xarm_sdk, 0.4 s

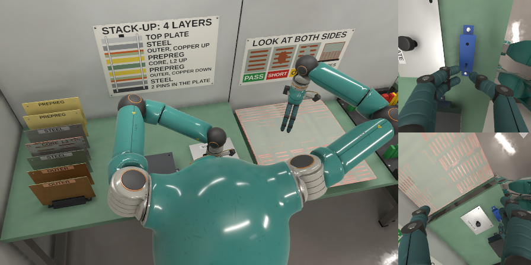R 393 -344 272, 1 1 -100, -91 42 -1, 126, tips 0 -75 146, 12 74 147, -12 74 147. L 292 -41 77, 7 -2 -100, -99 -9 -7, 15, tips 0 17 145, 12 -16 147, -12 -15 146. Base. Camera -394 135 1115, 65 -11 -75, -13 -99 3
right.set_servo_cartesian([393.0, -344.4, 271.6, -179.7, 0.6, -114.7])
right.set_gripper_position(850)
right.move_thumb(0.0, -74.9, 145.6)
right.move_index(11.5, 73.7, 146.7)
right.move_middle(-11.5, 73.7, 146.7)
left.set_servo_cartesian([291.5, -40.6, 76.8, -176.2, -1.2, -85.1])
left.set_gripper_position(102)
left.move_thumb(0.0, 16.6, 145.4)
left.move_index(11.5, -16.0, 146.9)
left.move_middle(-11.5, -15.3, 146.4)
base.move(0.0, 0.0, 0.0)

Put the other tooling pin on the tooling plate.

right.set_servo_cartesian([393.3, -344.3, 271.2, -179.7, 0.5, -114.7])
right.move_index(11.5, 73.6, 146.8)
right.move_middle(-11.5, 73.6, 146.8)
left.set_servo_cartesian([291.7, -39.9, 49.8, -176.1, -1.3, -85.2])
left.set_gripper_position(103)
left.move_thumb(0.0, 16.7, 145.4)
left.move_index(11.5, -15.7, 146.9)
left.move_middle(-11.5, -15.6, 146.5)
